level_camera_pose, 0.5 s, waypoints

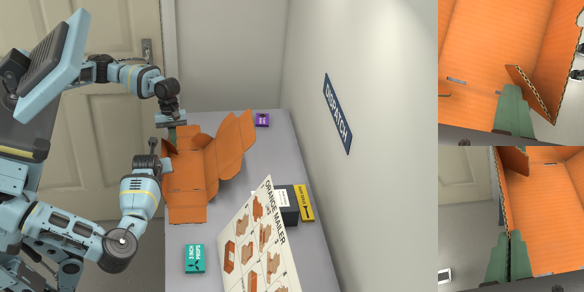R -190 1290 1360, 13 73 67, 97 -24 7, 3. L -160 1305 1518, 8 94 -34, -99 4 -14, 0. Base. Camera 2200, 0 65 76, 100 0 0
R453823590513573567597476507003 L460826629508594466401504486000 B500500500

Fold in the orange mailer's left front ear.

R452823590512573567597477508000 L461825625504594466400501492000
